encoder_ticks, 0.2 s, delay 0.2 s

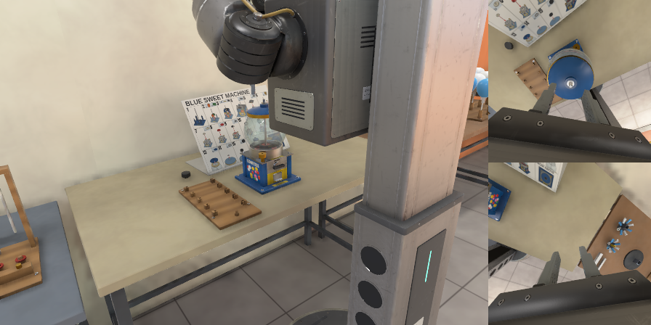R joints 151 54 -131 128 -80 21 -68, 425 -401 381, 19 -8 -98, 67 -72 19, 37. L joints 123 -1 -102 110 -66 26 -19, 406 -10 316, 0 0 -100, -67 -74 0, 50. Torso joints 740. Base. Camera -448 605 497, 79 -49 -37, -55 -84 -7
3763,2660,563,3505,1142,2283,1272,37,3444,2041,882,3303,1293,2344,1827,50,740,0,0,2048

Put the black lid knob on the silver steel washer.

3764,2660,563,3505,1141,2284,1272,37,3484,2086,883,3261,1258,2406,1934,50,740,0,0,2048
